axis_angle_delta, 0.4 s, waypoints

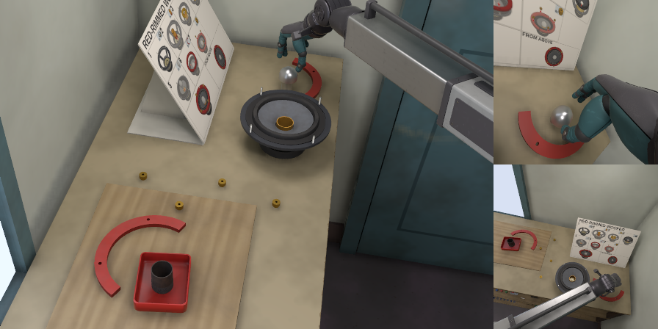R 741 -540 96, -1 0 -100, 81 -59 -1, 59, tips 15 11 122, 24 85 123, 7 84 123, -8 31 78, -18 32 70. Base. Camera 383 818 1059, 23 -68 -70, -92 -37 7

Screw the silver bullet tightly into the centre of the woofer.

position: 0.0 0.0 -0.4; rotation: -0.98 -0.07 0.19 0.3; gripper: 6.0; thumb: 0.0 -0.1 0.0; index: 0.0 0.0 -0.1; middle: 0.0 0.1 0.0; ring: 0.0 0.0 -0.1; little: 0.0 0.0 0.1
base: 0.0 0.0 0.0
